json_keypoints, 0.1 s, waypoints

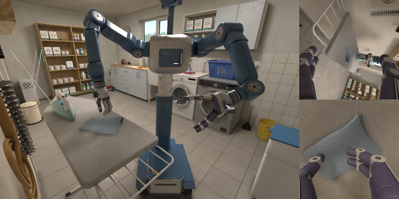R 459 -383 966, -2 10 -100, 65 76 6, 46, tips 0 -61 146, 12 2 143, -12 2 143. L 651 37 1052, 5 -91 -40, 1 -40 91, 126, tips 0 76 146, 12 -74 147, -12 -74 147. Camera 1152 -136 1296, -94 -1 -34, -1 100 0
{"right": {"points": [461.5, -394.8, 1085.6, 437.5, -408.3, 964.2, 480.4, -358.4, 968.1], "thumb": [0.0, -60.7, 146.0], "index": [11.5, 2.3, 142.8], "middle": [-11.5, 2.4, 142.9]}, "left": {"points": [644.7, 146.2, 1100.6, 651.7, 7.1, 1119.0, 649.9, 66.0, 985.3], "thumb": [0.0, 75.6, 145.6], "index": [11.5, -74.0, 146.6], "middle": [-11.5, -74.0, 146.6]}}

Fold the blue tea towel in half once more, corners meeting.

{"right": {"points": [468.2, -381.9, 1084.2, 440.0, -389.7, 963.4, 490.8, -348.7, 966.5], "thumb": [0.0, -60.8, 146.1], "index": [11.5, 2.8, 142.6], "middle": [-11.5, 2.3, 142.9]}, "left": {"points": [645.0, 146.1, 1100.0, 652.1, 7.1, 1118.9, 650.2, 65.6, 985.0], "thumb": [0.0, 75.2, 145.0], "index": [11.5, -73.5, 146.6], "middle": [-11.5, -73.5, 146.6]}}
